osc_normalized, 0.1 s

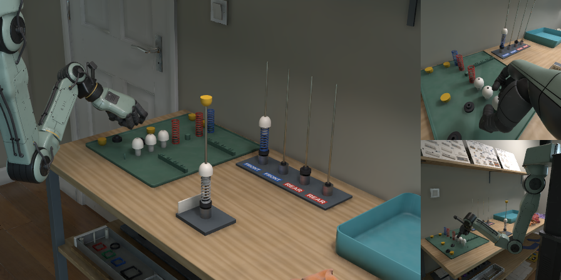R 532 264 109, 38 33 -86, 65 -76 0, 23, tips 22 27 129, 22 86 131, 8 52 90, -13 49 80. Base. Camera -289 -1628 947, 47 79 -40, 86 -51 1

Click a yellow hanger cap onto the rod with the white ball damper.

[-0.074, 0.120, -0.039, 0.001, 0.000, 0.010, 0.60, 0.000, 0.000, 0.000, 0.000, 0.000, 0.000, 0.000, 0.000, 0.000, 0.000, 0.000, 0.000, 0.000, 0.000, 0.000]
